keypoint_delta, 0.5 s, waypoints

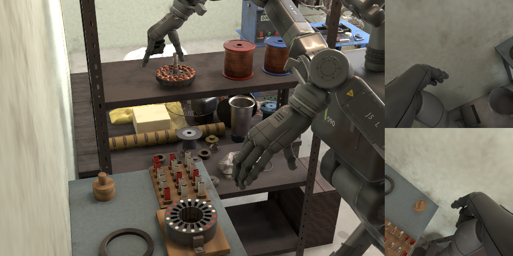R -88 549 1342, 0 100 0, -94 0 -34, 72, tips 15 -12 123, 15 106 124, 6 44 75, -10 40 66, -21 39 60. L 137 532 753, 0 100 0, 94 0 34, 96, tips 15 12 123, 21 -106 124, 4 -106 125, -13 -107 122, -28 -104 102. Camera 964, 0 50 86, 100 0 0

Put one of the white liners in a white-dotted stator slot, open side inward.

R523561576507498477508502512t500500500i500500500m500500500r500500500l501499500 L500500501500500499500500499
